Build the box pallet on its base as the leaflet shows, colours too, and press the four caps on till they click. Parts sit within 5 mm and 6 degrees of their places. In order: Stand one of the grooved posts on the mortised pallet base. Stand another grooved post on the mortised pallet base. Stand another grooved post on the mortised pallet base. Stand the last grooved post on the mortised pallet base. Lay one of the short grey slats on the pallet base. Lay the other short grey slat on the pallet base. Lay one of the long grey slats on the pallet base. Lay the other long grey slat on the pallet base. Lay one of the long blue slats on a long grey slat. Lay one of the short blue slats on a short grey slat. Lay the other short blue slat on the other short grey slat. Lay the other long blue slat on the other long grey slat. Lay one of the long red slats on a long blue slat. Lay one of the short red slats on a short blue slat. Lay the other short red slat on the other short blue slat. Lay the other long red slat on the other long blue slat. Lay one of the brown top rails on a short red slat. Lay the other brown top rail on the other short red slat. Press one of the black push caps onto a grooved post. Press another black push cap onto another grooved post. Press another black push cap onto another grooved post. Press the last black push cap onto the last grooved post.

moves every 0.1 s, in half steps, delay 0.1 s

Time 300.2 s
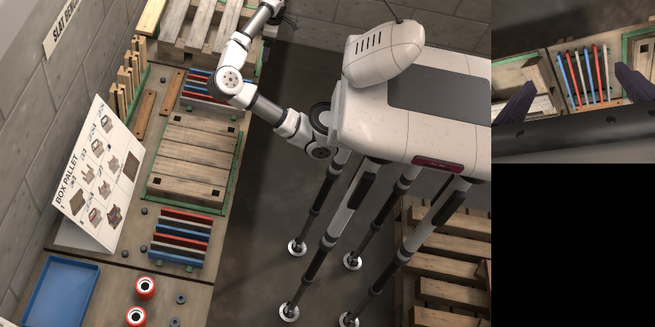C554 R553825607500600500484500401110e514791529

hold
R500496500
R500482500e500482500
R500466500e500464500
R500452500e500452500
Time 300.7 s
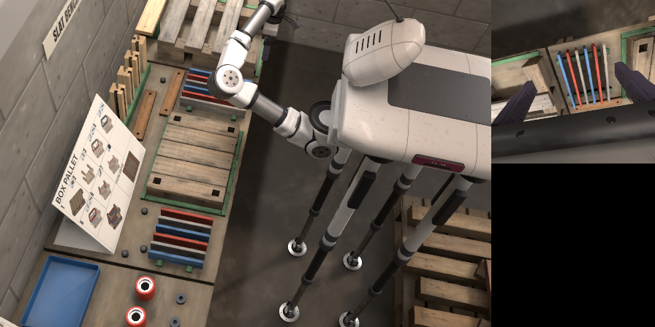C554 R553822607501600500484500401110e514790529

R500446500e502450500
R500448500e502452500
R500454500e500456500
R500458500e500458500
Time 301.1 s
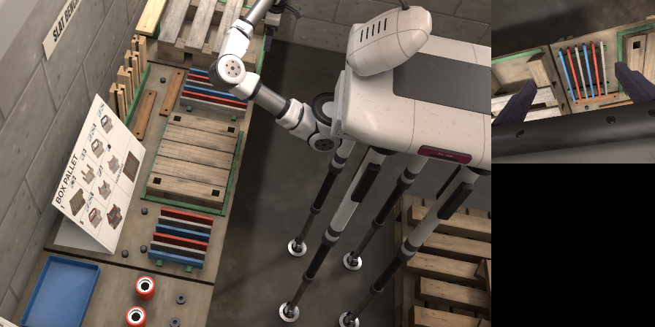C554 R553811607501600500484500401110e515780530

R500458500e500458500
R500464500e498462500
R500476500e496470500
hold
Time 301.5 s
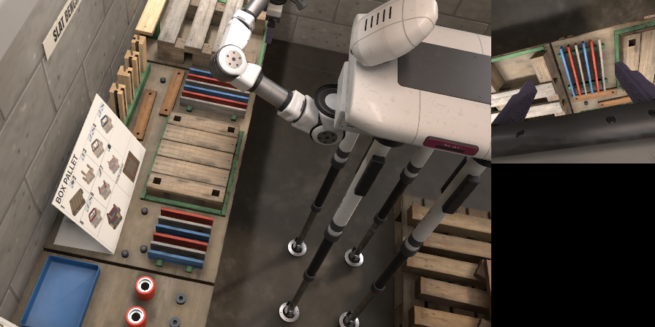C554 R553803607500600500484500401110e514771530

hold
hold
hold
hold
R500500500 B500499500
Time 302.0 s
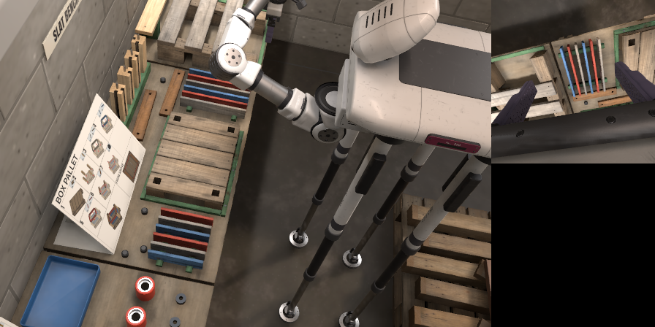C554 R553803607500600500484500401110e514769530

B501496500
B501490500
B502484500
B503479500
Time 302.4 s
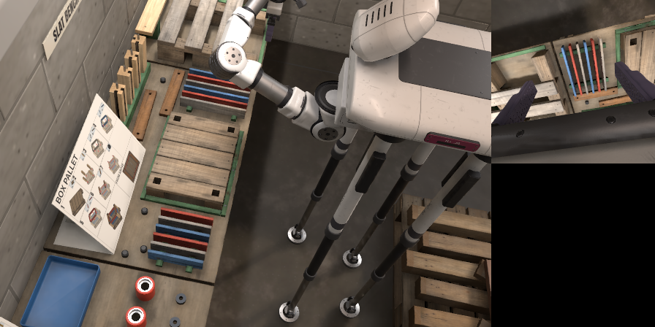C554 R553803610501600500484501401110e514769531

B504475500
B504470500
B504466500
B505463500
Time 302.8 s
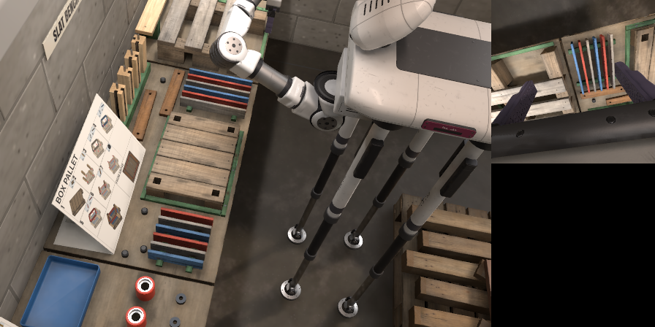C554 R554803621501600500484501401110e514769542

B506460500
B506458500
B506457500
B506456500
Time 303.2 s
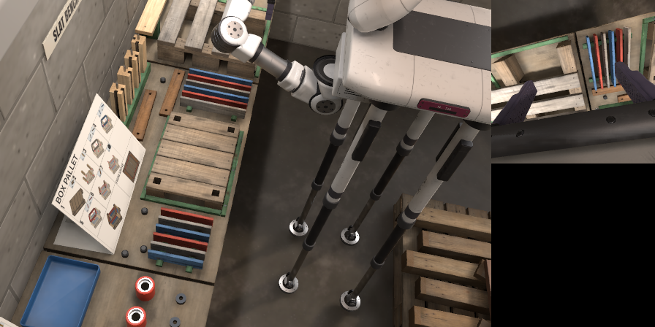C554 R554803638501600500484500401110e515769558

B506456500
B506457500
B506458500
B505461500
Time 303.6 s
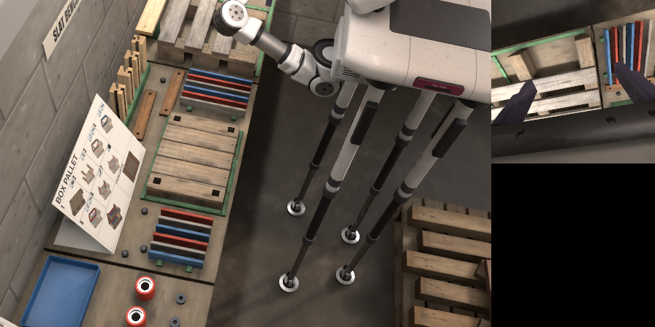C554 R555803657500600500484500401110e515769577

B505464500
B505467500
B504471500
B503476500
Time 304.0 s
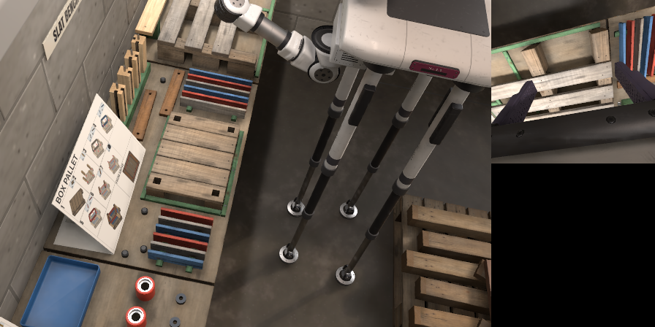C554 R555803672500600500484500401110e516769593

B502481500
B502486500
B501491500
hold
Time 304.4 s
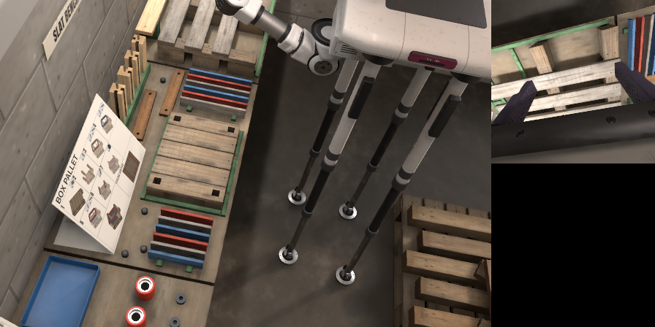C554 R555803680500600500484500401110e516769601

hold
hold
hold
hold
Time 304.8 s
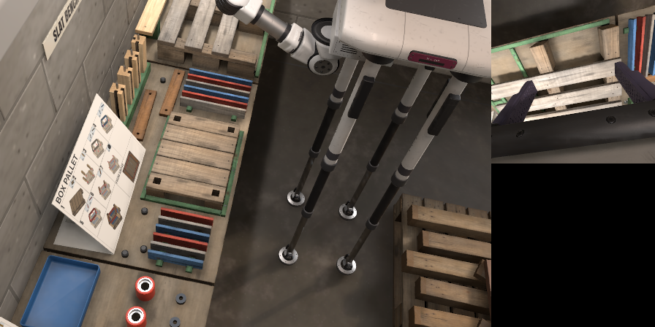C554 R555803680500600500484500401110e516769602

R477508490500500500460
R448514477500500500460
R419524465500500500460
R399530455500500500464
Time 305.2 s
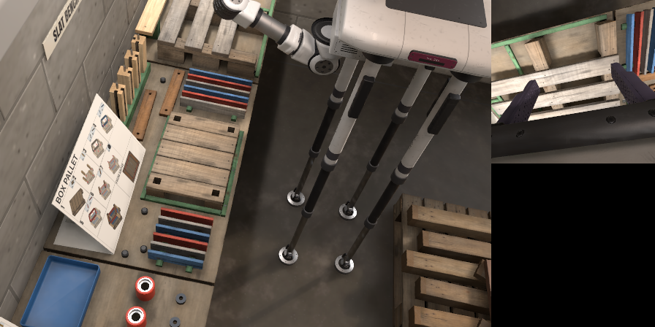C554 R548805677501600500484501401093e515771599

R390534450e491514419
R386532450e497506417
R386532448e498516430
R384534450e497524440
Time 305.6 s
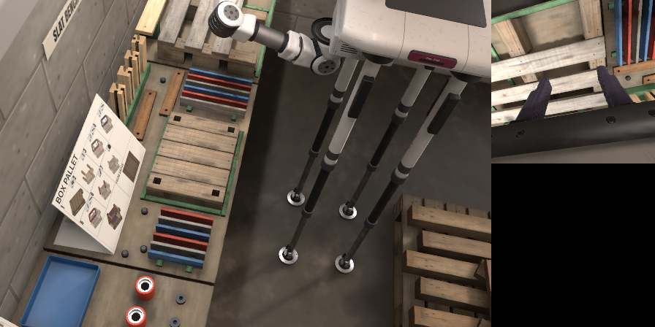C554 R525811667501600501484501401064e512776583

R384534450e507502442
R384532450e506504452
R386532448e501518464
R386534448e498524472
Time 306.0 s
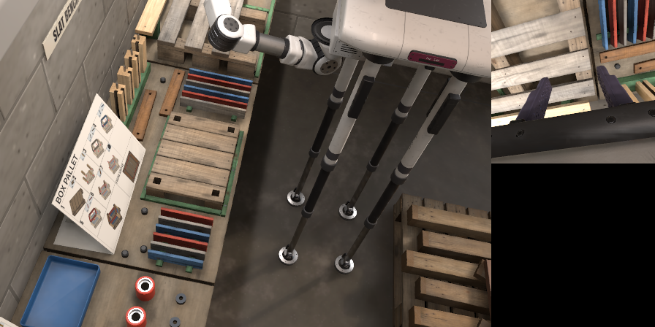C554 R501818657501600501483501401064e512779570

R384536450498500502500e498524480
R386534450
R386534450
R386534450
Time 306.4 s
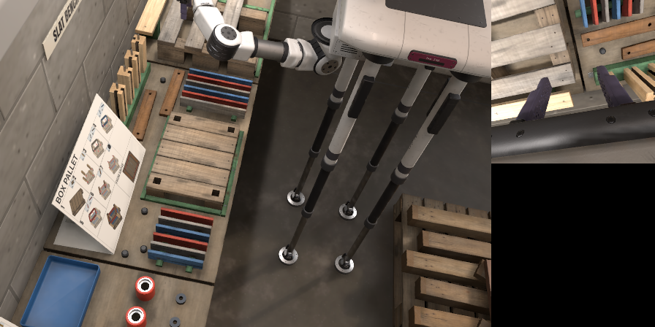C554 R476826647501600500483500401064e512784566

R386534452
R386532452
R392532454
R401530459
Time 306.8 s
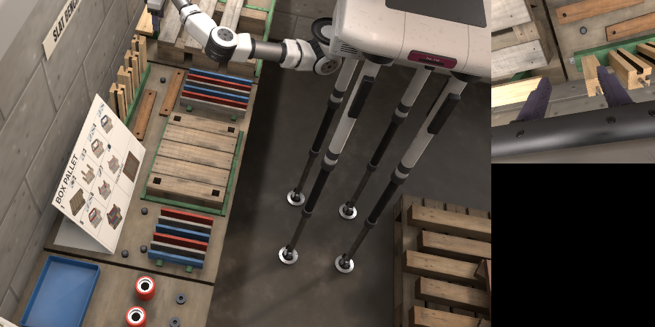C554 R452833637501600500484500401064e510789568

R424522469
R450514480
R475506492
hold
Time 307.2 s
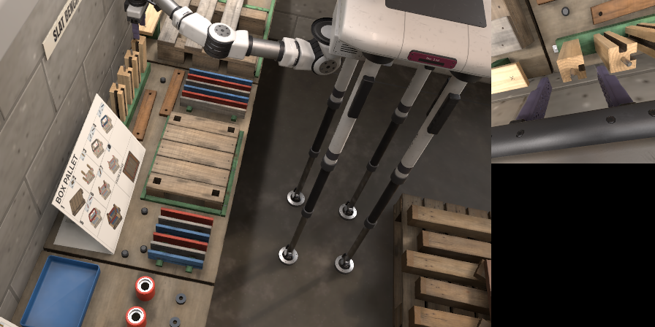C554 R438837631501600501484501401064e508792576

hold
hold
hold
R498520504
R495542508
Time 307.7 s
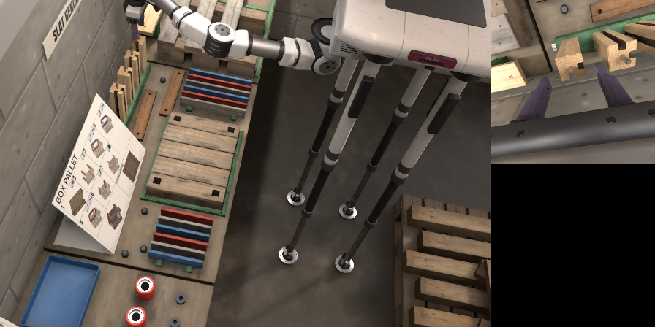C554 R437837631500600500484500401064e508792576

R497556508502500500500
R500558504
R500556502
R500554502
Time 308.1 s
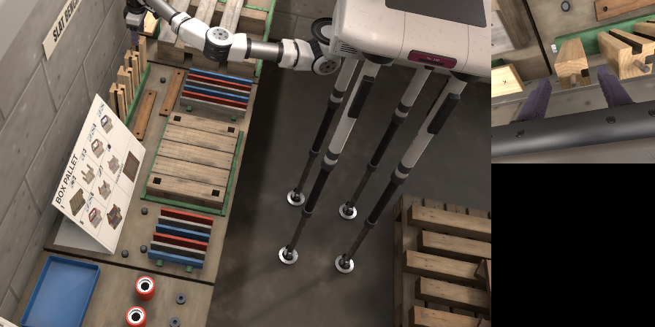C554 R437847632500600501484501401064e508797576

R500546500
R500534500
R500516500
hold
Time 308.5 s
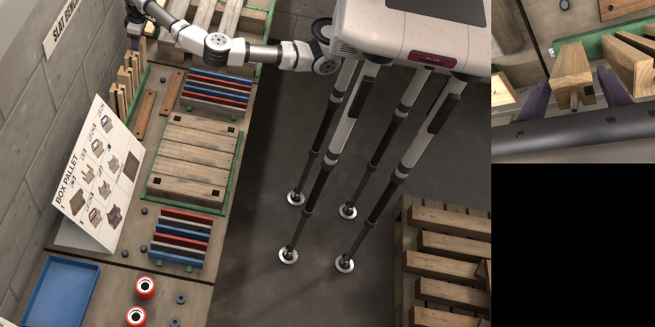C554 R437857632500600501484501401064e507802575

R500500500
hold
R500500500500500500460
R500500500500500500460
R500500500500500500460
hold
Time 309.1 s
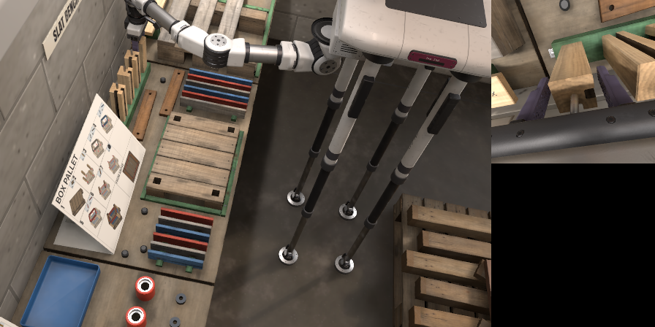C554 R437858632500600501484501401058e507802575

R500500500500500500460
R500500500500500500490
R500496500500500500490
R500474500500500500490
R500448500
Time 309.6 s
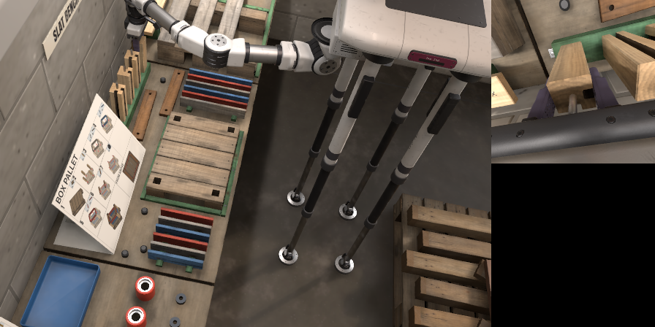C554 R437858632500600501484501401044e507802575

R502428500
R508426497
R529446486
R554470475
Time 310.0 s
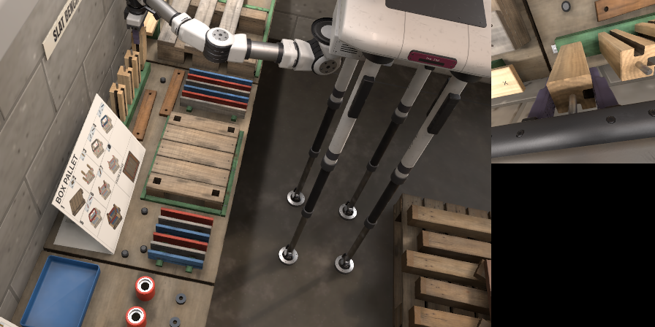C554 R437845632500600501484501401044e508795575

R581486463
R600490454
R613492450
R617492450
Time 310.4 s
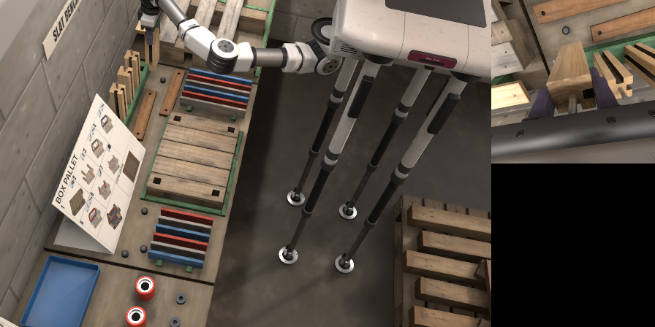C554 R453840625499600501484501401044e513793556

R615494448e548506406
R613494446e552504414
R610494439
R606494431
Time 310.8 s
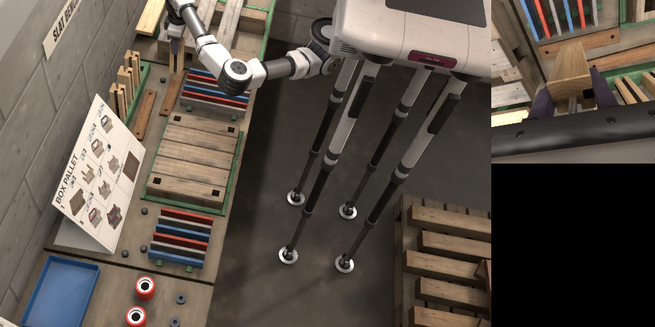C554 R476839613499600501484501401044e523793536

R601494422
R594496414
R584498407
R577498400e611496425
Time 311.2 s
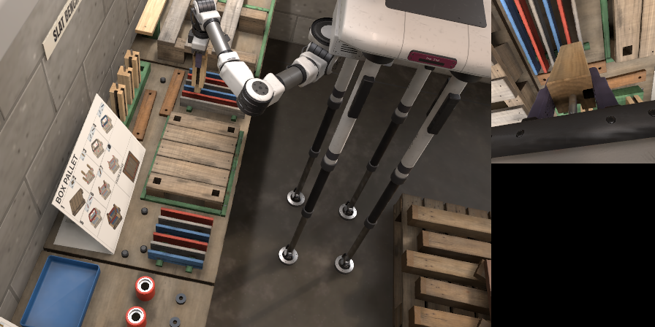C554 R497838597499600501484500401044e539793517

R571498396e624484432
R567498393e630494441
R561498397e625512453
R554500406500500498500
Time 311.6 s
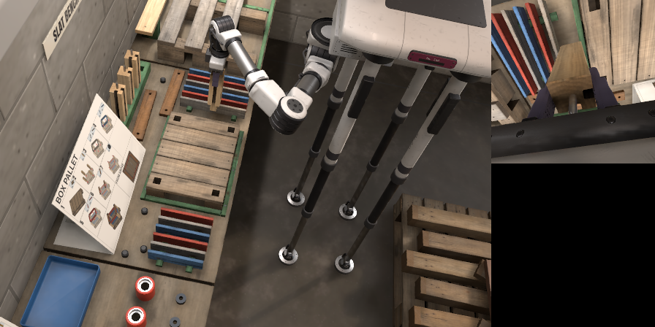C554 R512838575499600500484500401044e564792502

R542500429
R530500452e565496490
R514500475e536482497
Re514488499
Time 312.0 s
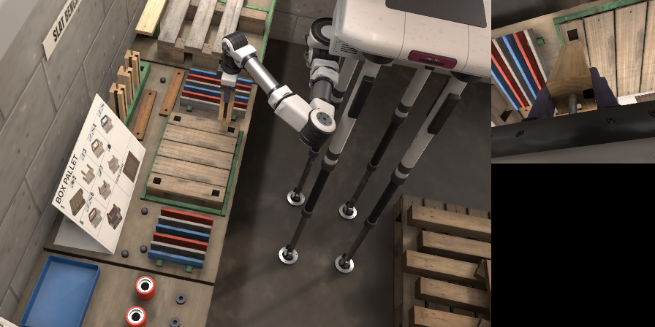C554 R521838560500600501484501401044e584795497

hold
R500498500
hold
hold
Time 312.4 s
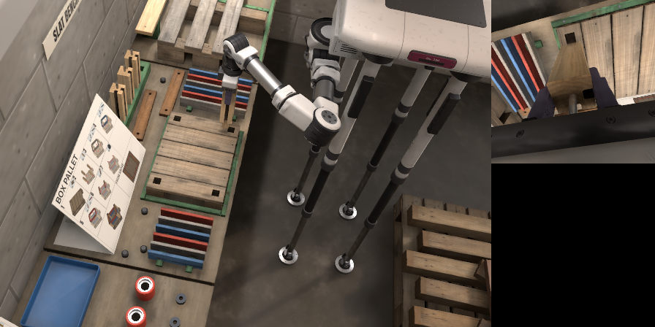C554 R521838559500600500484500401044e586793497

R516510501498500500500
R528520502
R526524502500502498500
R516524499500502498500
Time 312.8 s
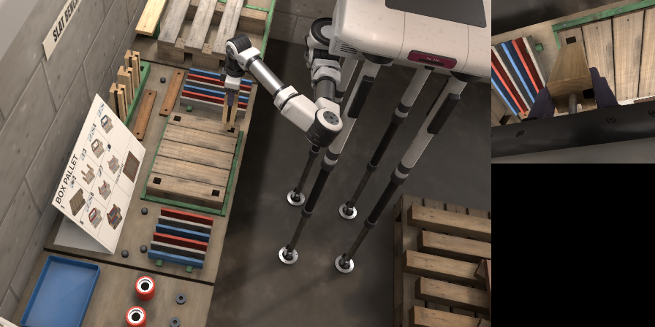C554 R524840559500600499484499401044e588794496

R506524501
R502524500
R500534500
R500542500
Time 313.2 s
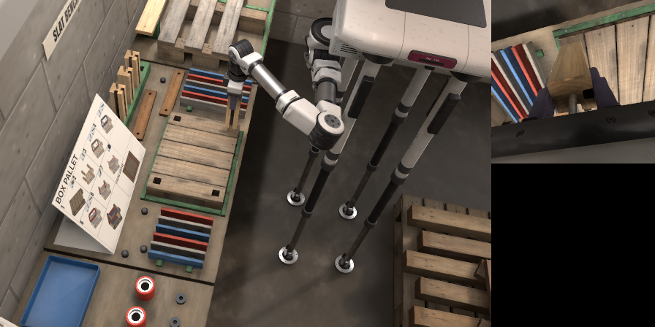C554 R526845559501600499483499401044e589797496

R500540500
R500532502
R500516502
R500510502
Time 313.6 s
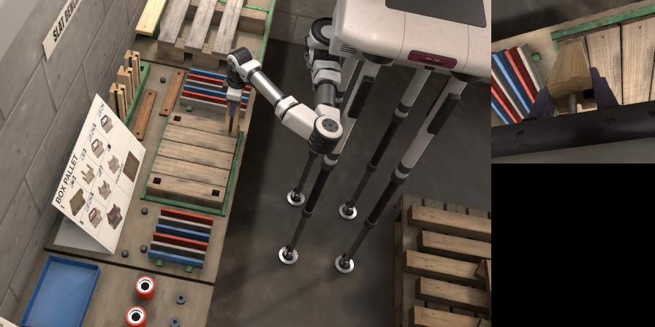C554 R526852559501600499483499401044e589801495

hold
hold
R498512502500500500520
hold
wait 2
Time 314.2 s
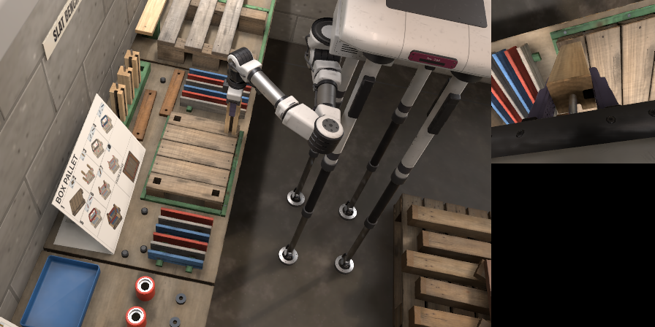C554 R526852559500600499483499401044e590801495

hold
hold
R502484500
R500458500
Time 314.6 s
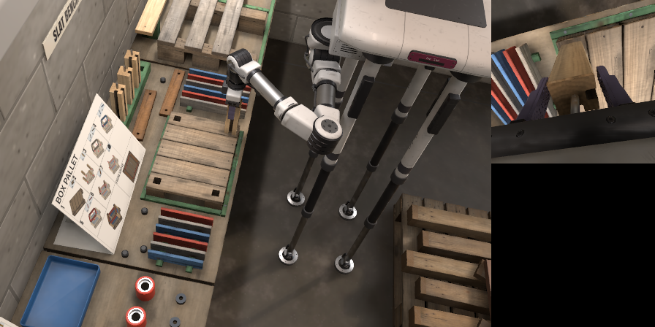C554 R526854559500600499483499401064e589802495

R498432500
R496416500
R483422509
R458440522
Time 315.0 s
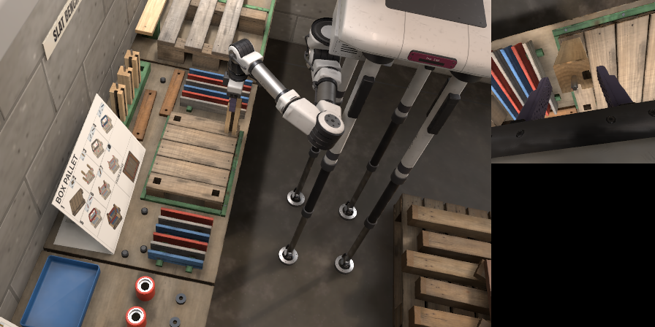C554 R526842559500600499483499401064e589795496

R428464538
R403488552
R390502561
R386506562
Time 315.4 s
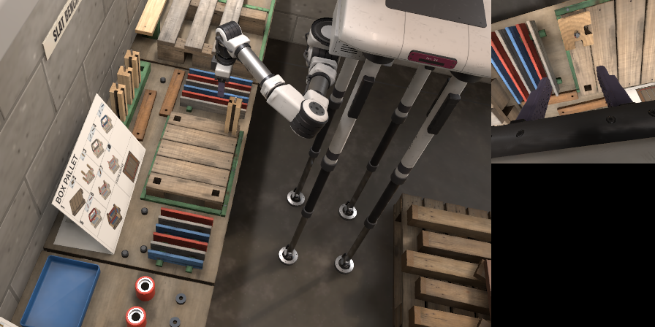C554 R513833567501600499483499401064e572788500

R386506562
R386506562
R384506562
R384506562
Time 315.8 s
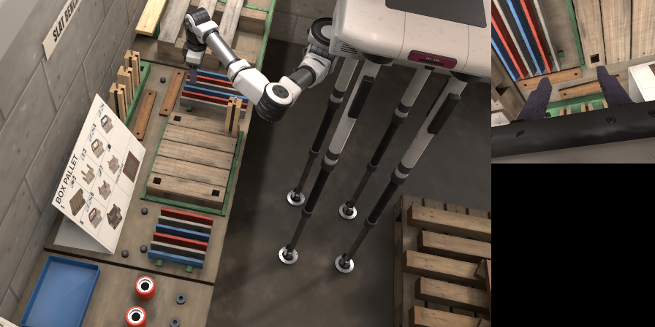C554 R489834580501600499483500401064e547787513

R384506562
R384506562502498504500
R384506560
R384508560
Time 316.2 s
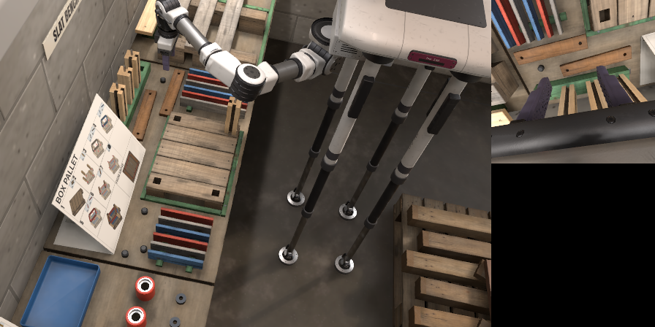C554 R465835594501600500483500401064e528787530

R386506560
R393506557
R412506547
R435506533
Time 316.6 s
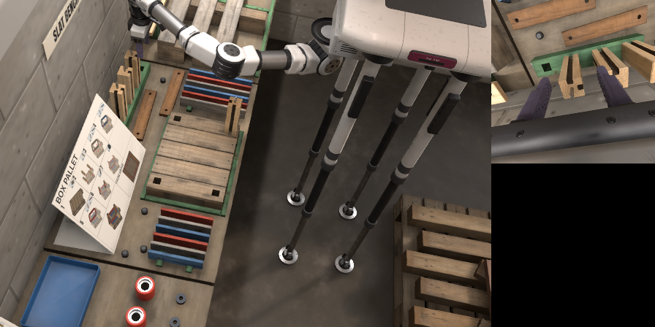C554 R442835607501600501484501401064e514789554

R460504519
hold
hold
R498500498
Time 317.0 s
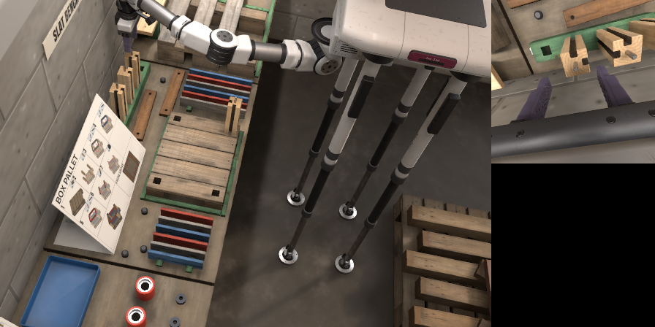C554 R433836612500600501484501401064e510790567

hold
hold
hold
R502522496
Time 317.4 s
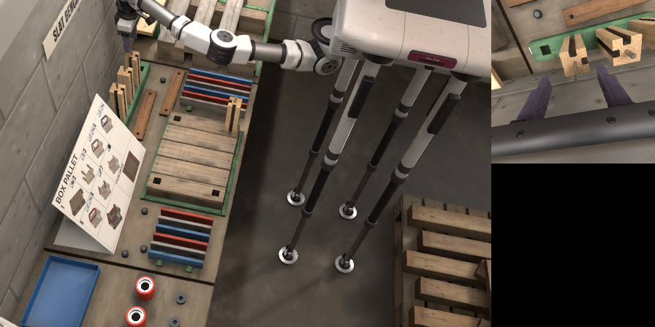C554 R433836612500600501484501401064e510790567

R503544494
R503560494
R502562498
R500560498
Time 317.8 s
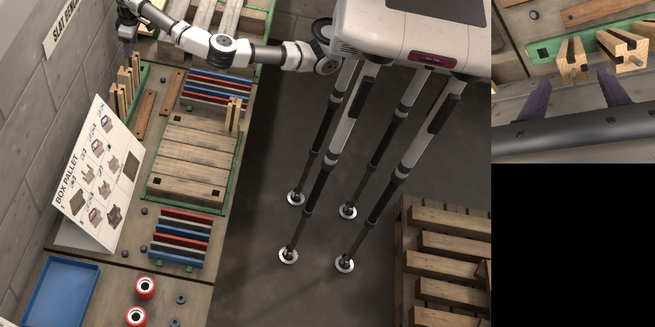C554 R433844611500600501484501401064e510793564

R500556500
R500546500
R500534500
R500518500
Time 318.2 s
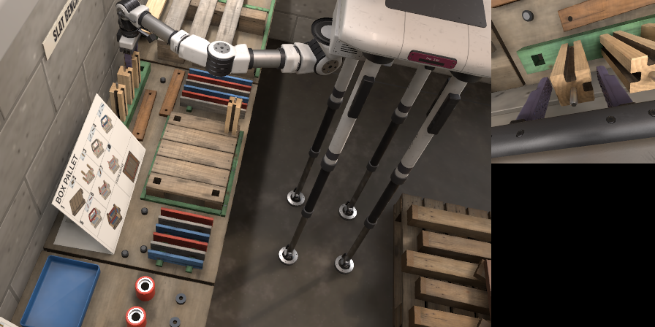C554 R433855611500600501484501401064e510799563

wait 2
R500500500
R500500500500500500460
R500500500500500500460
R500500500500500500460
